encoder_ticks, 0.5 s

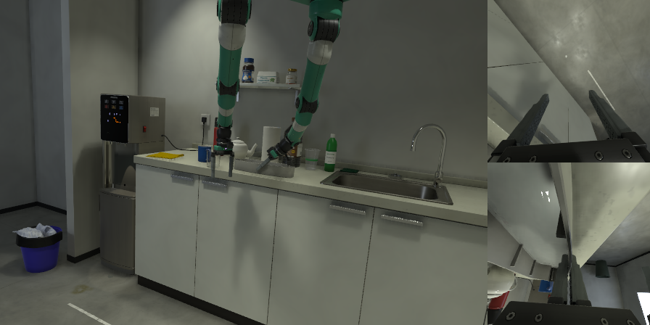R joints 23 16 35 63 -41 -102, 400 -214 931, 59 38 -71, -54 84 0, 3. L joints -26 34 21 0 -55 26, 334 37 922, 0 0 -100, 0 100 0, 80. Torso joints 563. Base. Camera -1002 732 1242, 84 -51 -17, -51 -86 6
2307,2229,2450,2760,1582,893,3,1754,2437,2287,2048,1418,2342,80,563,0,0,2048

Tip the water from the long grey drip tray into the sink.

2306,2164,2637,2651,1518,1043,0,1754,2440,2281,2048,1422,2342,80,563,0,0,2048
